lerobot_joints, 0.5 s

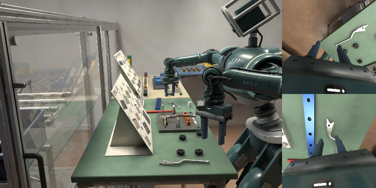R joints 95 90 -99 106 -92 86 89, 365 -477 66, 0 -1 -100, -96 -30 0, 38. L joints 74 97 -65 127 97 -96 -110, 297 402 134, -1 0 -100, 63 -77 0, 56. Torso joints 370. Base. Camera 505 1224 493, 3 -97 -24, -100 -2 -4
{"right_j1.pos": 94.9, "right_j2.pos": 89.8, "right_j3.pos": -98.7, "right_j4.pos": 106.0, "right_j5.pos": -91.6, "right_j6.pos": 86.2, "right_j7.pos": 89.0, "right_grip.pos": 34, "left_j1.pos": 73.6, "left_j2.pos": 97.1, "left_j3.pos": -64.8, "left_j4.pos": 127.3, "left_j5.pos": 97.2, "left_j6.pos": -96.2, "left_j7.pos": -109.6, "left_grip.pos": 51, "t1.pos": 369.5, "forward.pos": 0.0, "left.pos": 0.0, "turn_left.pos": 0.0}

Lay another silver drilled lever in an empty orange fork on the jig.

{"right_j1.pos": 94.1, "right_j2.pos": 89.7, "right_j3.pos": -99.2, "right_j4.pos": 105.9, "right_j5.pos": -92.0, "right_j6.pos": 84.9, "right_j7.pos": 89.1, "right_grip.pos": 34, "left_j1.pos": 73.6, "left_j2.pos": 97.1, "left_j3.pos": -64.8, "left_j4.pos": 127.3, "left_j5.pos": 97.2, "left_j6.pos": -96.2, "left_j7.pos": -109.6, "left_grip.pos": 51, "t1.pos": 369.5, "forward.pos": 0.0, "left.pos": -0.1, "turn_left.pos": 0.0}
